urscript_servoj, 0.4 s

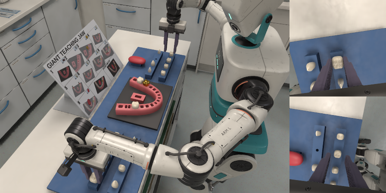R joints 93 65 -73 124 102 -106 -22, 359 -273 116, 1 0 -100, -99 13 -1, 41. L joints 95 58 -90 66 91 -95 -89, 532 471 59, 1 0 -100, 99 -13 1, 30. Torso joints 352. Base. Camera 298 786 799, 13 -70 -70, -98 -19 0
servoj([1.6202, 1.1318, -1.2710, 2.1563, 1.7781, -1.8425, -0.3841]) # right
rq_move(174) # right
servoj([1.6527, 1.0078, -1.5673, 1.1467, 1.5800, -1.6495, -1.5593]) # left
rq_move(196) # left
set_torso([0.352])
set_base([0.000, 0.000, 0.0000])

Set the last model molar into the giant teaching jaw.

servoj([1.7250, 0.9885, -1.5335, 1.1222, 1.5748, -1.7514, -1.5715]) # left
rq_move(216) # left
